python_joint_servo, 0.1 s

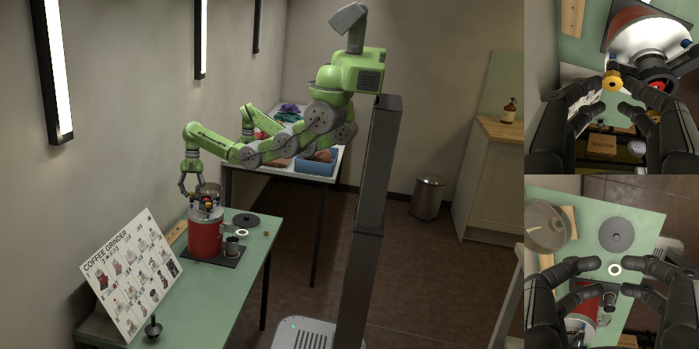R joints 10 -16 62 67 118 151 -84, 472 -266 1020, 0 0 -100, -98 -21 0, 20, tips 19 -18 131, 18 18 130, -18 18 130, -18 -18 130. L joints -19 44 3 52 113 139 159, 604 78 996, -8 26 -96, -96 -29 0, 22, tips 19 19 147, 18 -18 147, -18 -15 146, -18 16 146. Torso joints 848. Base. Camera -53 1595 1811, 21 -89 -40, -96 -26 7
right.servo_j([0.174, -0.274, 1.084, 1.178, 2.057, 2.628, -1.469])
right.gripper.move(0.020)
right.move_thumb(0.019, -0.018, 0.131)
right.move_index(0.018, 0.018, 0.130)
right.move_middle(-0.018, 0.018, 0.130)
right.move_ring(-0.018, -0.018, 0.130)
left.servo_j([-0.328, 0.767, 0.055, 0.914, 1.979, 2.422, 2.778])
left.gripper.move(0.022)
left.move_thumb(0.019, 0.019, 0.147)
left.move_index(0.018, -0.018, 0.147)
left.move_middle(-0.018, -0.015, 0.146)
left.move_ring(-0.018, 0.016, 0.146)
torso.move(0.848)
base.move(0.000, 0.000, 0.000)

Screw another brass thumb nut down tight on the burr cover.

left.servo_j([-0.328, 0.766, 0.057, 0.915, 1.979, 2.423, 2.775])
left.gripper.move(0.004)
left.move_thumb(0.019, 0.003, 0.140)
left.move_index(0.018, 0.005, 0.137)
left.move_middle(-0.018, 0.003, 0.137)
left.move_ring(-0.018, -0.002, 0.137)
